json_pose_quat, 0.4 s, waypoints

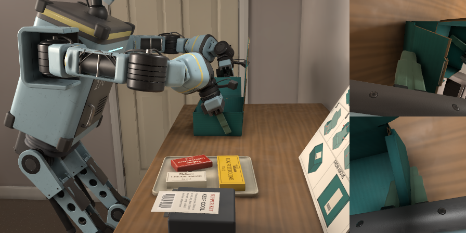R 557 -99 25, 41 -1 -91, -3 -100 0, 9. L 562 217 90, 13 -68 -73, -14 -74 66, 0. Base. Camera 584 -1270 390, -17 95 -26, 99 16 -5
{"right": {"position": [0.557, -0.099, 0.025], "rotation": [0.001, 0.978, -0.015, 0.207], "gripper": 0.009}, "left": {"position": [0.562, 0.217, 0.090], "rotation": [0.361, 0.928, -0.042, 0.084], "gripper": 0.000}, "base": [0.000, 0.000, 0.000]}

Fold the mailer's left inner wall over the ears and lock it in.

{"right": {"position": [0.557, -0.099, 0.015], "rotation": [0.003, 0.974, -0.016, 0.226], "gripper": 0.000}, "left": {"position": [0.563, 0.208, 0.073], "rotation": [0.404, 0.910, -0.047, 0.081], "gripper": 0.043}}
